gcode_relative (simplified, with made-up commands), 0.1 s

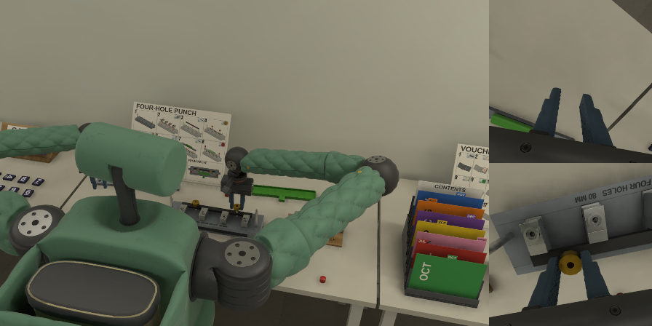R 704 -88 87, 0 0 -100, 0 100 0, 27. L 603 393 172, 0 -1 -100, -34 94 -1, 26. Base. Camera -670 -395 1296, 79 16 -59, 21 -98 2

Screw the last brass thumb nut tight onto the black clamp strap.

T1 G91 G1 X-0.5 Y-0.1 Z-2.3 A0.0 B0.0 C0.0 S0.3
